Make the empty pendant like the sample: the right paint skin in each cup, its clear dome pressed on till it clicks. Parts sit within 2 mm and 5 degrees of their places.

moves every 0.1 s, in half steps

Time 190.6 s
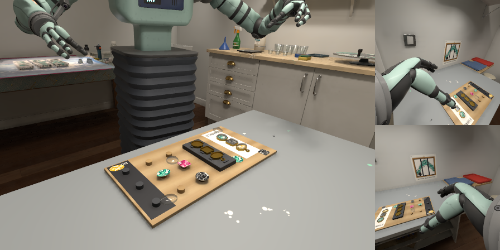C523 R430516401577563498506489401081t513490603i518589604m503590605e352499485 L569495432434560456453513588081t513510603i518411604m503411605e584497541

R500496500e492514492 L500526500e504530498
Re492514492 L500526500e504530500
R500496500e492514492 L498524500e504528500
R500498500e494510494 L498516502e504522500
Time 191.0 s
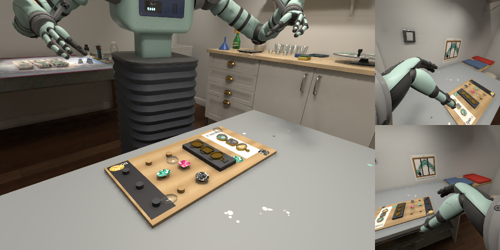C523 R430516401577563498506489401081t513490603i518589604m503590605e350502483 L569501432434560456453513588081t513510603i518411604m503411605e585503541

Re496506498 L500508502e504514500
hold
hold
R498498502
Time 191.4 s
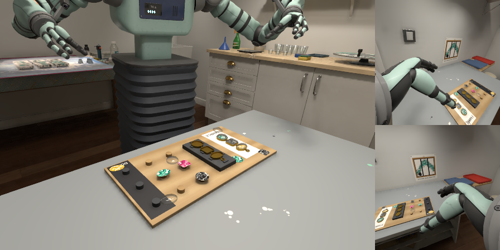C523 R430516401577563497506489401081t513490603i518589604m503590605e350503483 L569501432434560456453513588081t513510603i518411604m503411605e585505541

hold
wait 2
Ri499500500m500492500
Ri497500500m500471494
Ri496500500m501453476
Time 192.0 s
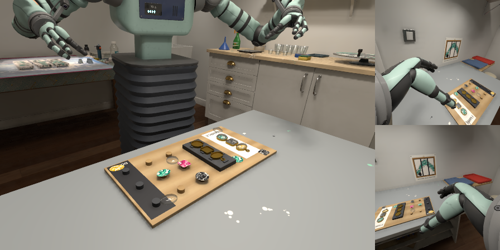C523 R430516401577563497506489401081t513490603i517589604m503579605e350503483 L569502432434560456453513588081t513510603i518411604m503411605e585505541

Ri496500500m502458464
Rm502476467
hold
hold
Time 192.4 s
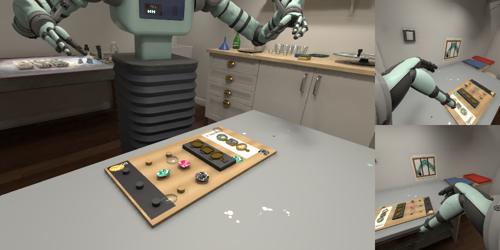C523 R430516401577563497506489401061t513490603i513588604m505537568e350503483 L569502432434560456453513588081t513510603i518411604m503411605e585505541

Rm500499495
R500500502 L498500502
R500510502e492494496 L498510502e510494508
R500524500e484492490 L500526500e522492512
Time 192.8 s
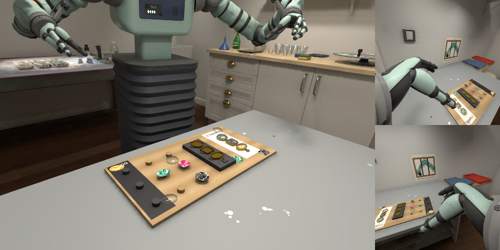C523 R430517401577563497506489401060t513489603i513588604m505536563e349502483 L568503432434560456453513588081t513510603i518411604m503411605e586504542

R500538500e484500490 L502540500e524502510
R498548498e476474480 L502550500e520512508
R496552496500502502500e464422454 L500552500e516518506
R500550498e474424446 L500546500502500500500e514518504
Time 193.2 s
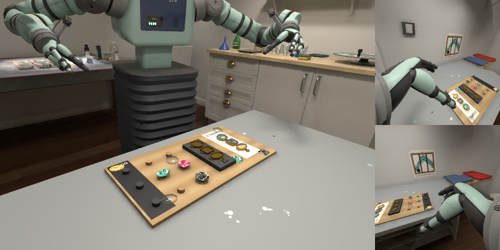C523 R429529400577564497505489401060t513489603i513588604m505536563e343494477 L569515432434560456453513587081t513510603i518411604m503411605e590507544

R506544502502498500500e494474464 L500536502e514516502
R504548502504498500500e504516480 L498536502e514518502
R502554500506500502500e506534486 L498536502e514516504
R502550498e506534488 L498532504498500500500e514510504
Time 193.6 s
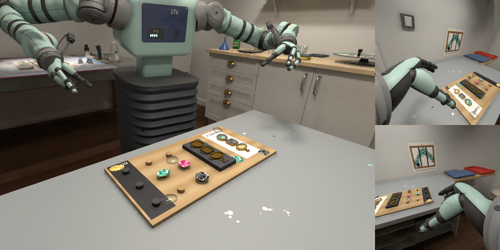C523 R430541400576565500506493400060t513489603i513588604m505536563e343494471 L569524432434561456453512588081t513510603i518411604m503411605e593511544

R500536498502500502500e506524492 L498520504e516502504
R500516500502500502500e504512496 Le512494502
Re500502500
L498494504
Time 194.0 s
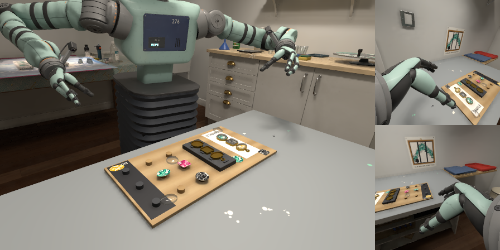C523 R431546399575566501506494400060t513489603i513588604m505536563e344497470 L569527432434561456453513587081t513510603i518411604m503411605e596510545

hold
R498500502
Rt500501501i500498501
R506504490t500507501i500493500
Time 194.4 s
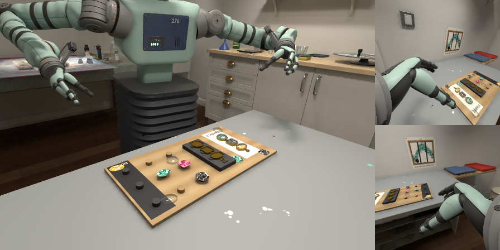C523 R430546400576565501506494400060t513490603i513587604m505536563e344497470 L569527432434560456453513587081t513510603i518411604m503411605e596510545

R514508480t500510499i500488494
R524512468500498504500t500512494i500488489
R534518458500496510500i500489487
R544524444500494518500i500490491
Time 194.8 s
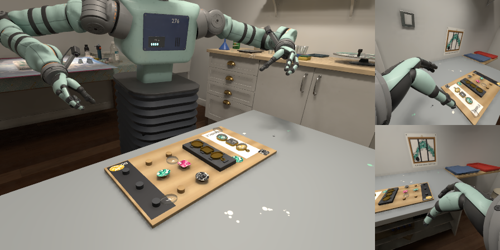C523 R436549393573568502508495400036t516506603i513571595m505536563e345505459 L569527432434561456453513587081t513510603i518411604m503411605e596510545

R552526434500492526500t497499492i501490496
R554528432498490534500i501491499
R554526436496488542500t499500488i501495500
R548522442494486546500t499506492i500497500
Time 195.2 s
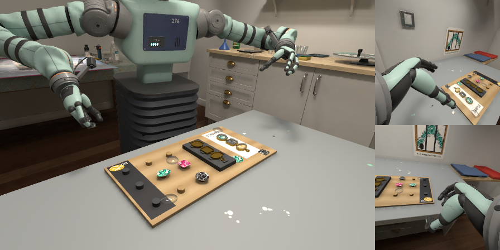C523 R448557378554584506517497401030t513506596i514560591m505536563e354507430 L569527432434561456453513587081t513510603i518411604m503411605e596510545

R542518446492486548500t500511495
R538516452492486546500t501510497i500499500
R538516460492484544500t500504499i500498500
R534514468490486540500t500499499i501496499m500500499
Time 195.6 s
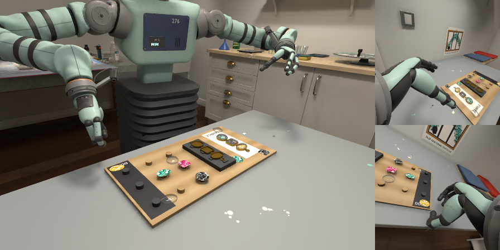C523 R455562367520598505529499404018t513517591i514559591m505536563e369510411 L569527432434561456453513587081t513510603i518411604m503411605e596510545

R526512476492488532500t500499500i500500501
R518508484494492522500t501503500i500501500
R510506492494494514500
R504504498496496508500t500501500i500499500
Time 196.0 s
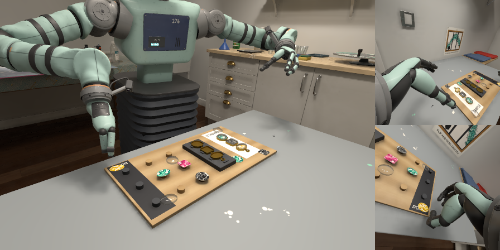C523 R459565362501600501535500406017t514518591i514559591m505536562e378515405 L569527432434560456453513587081t513510603i518411604m503411605e596510545

R502500500t500501500i500501500m500500501
R500500500t500501500
Ri500501500
Rt500501500
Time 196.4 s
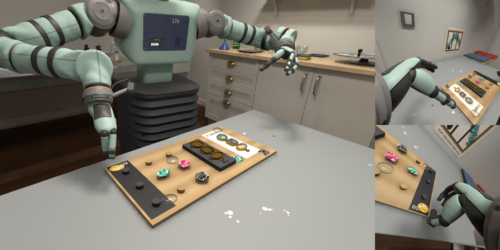C523 R460566362500600500536500407016t514520591i514559591m505536563e379516404 L569527432434560456453513587081t513510603i518411604m503411605e596510545

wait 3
R498496502
R498494504
hold
hold
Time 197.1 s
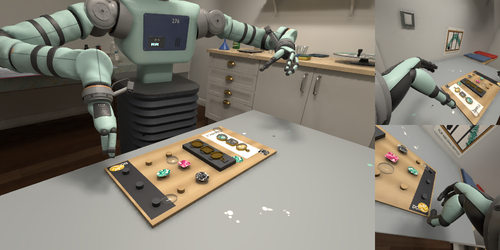C523 R459565362500600500536500407016t514520591i514559591m505536563e379516405 L569527432434560456453513588081t513510603i518411604m503411605e596510545

R504512504500504500500
R510528506500508500500
R510538506500508500500
R506540504500508500500
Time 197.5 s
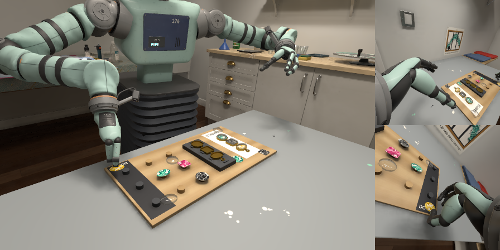C523 R461573363500600500531500405016t514520591i514559591m505536563e381521405 L569527432434560456453513588081t513510603i518411604m503411605e596510545

R502532504
R500518502t500503500i500497500
R498506502t501505500i501495500
R498500502
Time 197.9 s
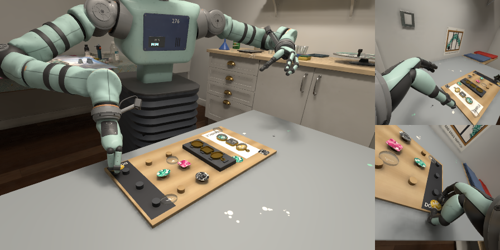C523 R461577363500600500530500405011t514523591i515556591m505536563e382524406 L569527432434560456453513588081t513510603i518411604m503411605e596510545

Ri500495500
Rt500502500i500495500
Rt500499500i500499500
Rt500501498i501497498m500500499
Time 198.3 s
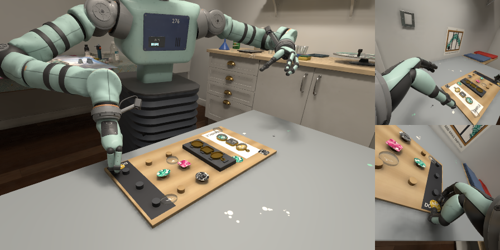C523 R462576363500600500530500405009t515524591i515554592m505536563e382524406 L569527432434560456453513587081t513510603i518411604m503411605e596510545

Rt500505497i501494497m500500497
Rt501509496i502490496
Rm500500497
R500486502m500500497
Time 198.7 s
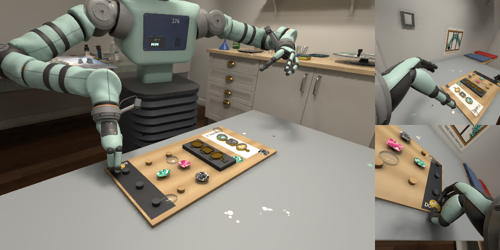C523 R461576363500600500530500405009t515523591i516553592m505536559e382524406 L569527432434560456453513588081t513510603i518411604m503411605e596510545

R502474502t500510496
R518466504500498500500m500500497
R542464508500494500500
R568470514500490500500
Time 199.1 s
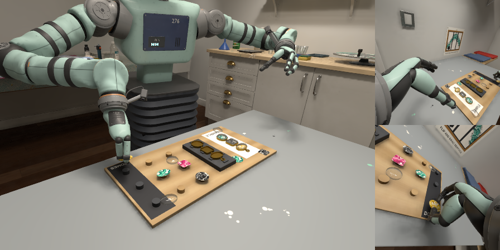C523 R468570364500600500533500406009t515523591i516553592m505536556e385523403 L569527432434561456453513587081t513510603i518411604m503411605e596510545

R590476520500486500500m500500498
R598482522500484500500
R600486520500486500500
R600490522500486500500m500501498
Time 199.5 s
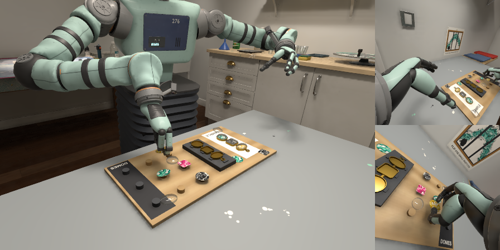C523 R490567369499600501543501410009t515523591i516553592m505536555e403529398 L569527432434560456453513588081t513510603i518411604m503411605e596510545

R598494522500484498500 L498496502
R598496520498484498500
R596498520498486498500
R580500518500488498500
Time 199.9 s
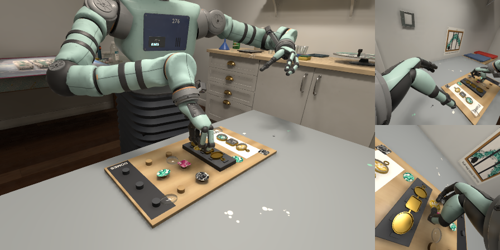C523 R512567373499600500553500415009t515523591i516553592m505537553e423532396 L569527432434560456453513587081t513510603i518411604m503411605e596510545

R562502514500490498500
R542502510500494498500
R526502506500496498500
R512502504
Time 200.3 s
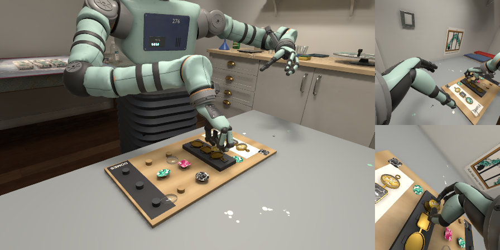C523 R521568375500600500557500418009t515523591i516553592m505537553e433532397 L569527432434560456453513587081t513510603i518411604m503411605e596510545

R502500502
hold
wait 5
R496498500
hold
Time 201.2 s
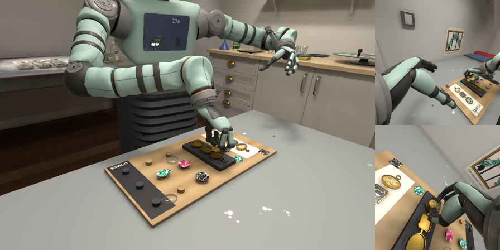C523 R521568375500600500557500418009t515523591i516553592m505537553e433532397 L569527432434560456453513587081t513510603i518411604m503411605e596510545

Rt502510495
hold
R498498500500498500500
R498506500500494500500
